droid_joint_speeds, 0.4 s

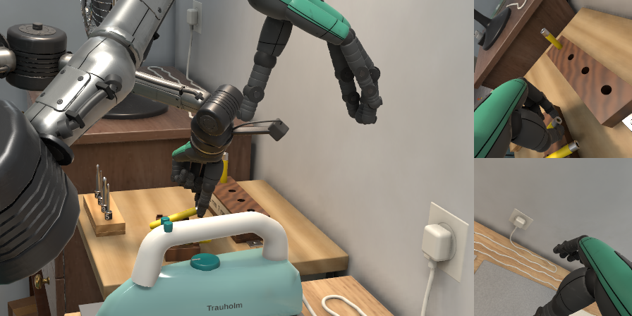R joints 107 36 -58 88 -116 100 -138, 597 -156 1140, 0 0 -100, 100 0 0, 96, tips 15 -12 123, 21 106 124, 4 106 125, -13 107 122, -28 104 102. L joints 101 37 -99 77 67 -109 124, 577 298 857, -12 0 -99, 0 -100 0, 4, tips 15 -33 124, 16 -59 125, 7 -44 72, -10 -41 64, -22 -39 59. Torso joints 191. Base. Camera 369 -830 1311, 22 93 -30, 97 -22 4

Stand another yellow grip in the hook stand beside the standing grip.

[0.00, 0.00, 0.00, -0.01, 0.00, 0.00, 0.00, 0.00, 0.000, 0.000, 0.000, 0.000, 0.000, 0.000, 0.000, 0.000, 0.000, 0.000, 0.000, 0.000, 0.000, 0.000, 0.000, 0.60, -0.06, -0.46, 0.01, 0.47, 0.00, -0.06, 0.98, 0.000, 0.000, 0.000, 0.000, 0.000, 0.000, 0.000, 0.000, 0.000, 0.000, 0.000, 0.000, 0.000, 0.000, 0.000, 0.000, 0.000, 0.000, 0.000]
